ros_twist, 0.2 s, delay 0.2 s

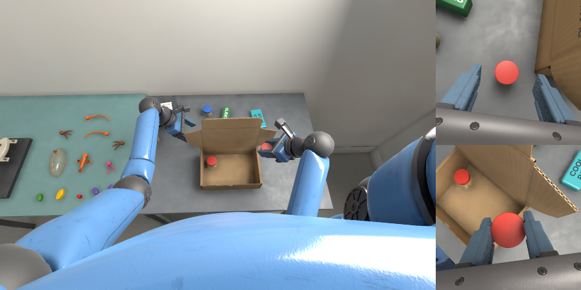R 387 -245 186, 42 37 -83, 66 -75 0, 41. L 553 16 99, -8 -56 -82, -99 14 0, 72. Base. Camera 91 -12 892, 43 -8 -90, -18 -98 0

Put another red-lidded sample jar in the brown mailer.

right_twist: {linear: {x: 0.042, y: 0.126, z: -0.113}, angular: {x: 0.01, y: -0.01, z: -0.59}}
right_gripper: {position: 0.032}
left_twist: {linear: {x: 0.000, y: -0.001, z: -0.004}, angular: {x: 0.00, y: 0.00, z: 0.00}}
left_gripper: {position: 0.072}
cmd_vel: {linear: {x: 0.000, y: 0.000}, angular: {z: 0.00}}
